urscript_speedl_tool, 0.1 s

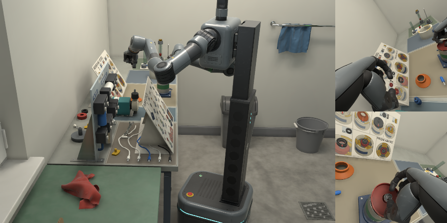R -17 819 2397, -7 99 -13, -73 4 68, 9, tips 17 28 108, 26 64 109, 6 43 75, -13 40 67. L -205 665 2129, -8 99 13, 45 15 -88, 11, tips 17 -27 108, 26 -66 110, 6 -43 75, -13 -40 66. Base. Camera 949, 1 41 91, 100 -1 0

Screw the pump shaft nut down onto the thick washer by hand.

speedl(in_tool([0.004, 0.008, 0.001, 0.11, -0.03, -0.76]), a=5) # right
rq_move(230) # right
set_thumb([0.000, 0.000, 0.000]) # right
set_index([0.000, 0.000, 0.000]) # right
set_middle([0.000, 0.000, 0.000]) # right
set_ring([0.000, 0.000, 0.000]) # right
speedl(in_tool([0.000, 0.000, 0.000, 0.00, 0.00, 0.00]), a=5) # left
rq_move(224) # left
set_thumb([0.000, 0.000, 0.000]) # left
set_index([0.000, 0.000, 0.000]) # left
set_middle([0.000, 0.000, 0.000]) # left
set_ring([0.000, 0.000, 0.000]) # left
set_base([0.000, 0.000, 0.00])
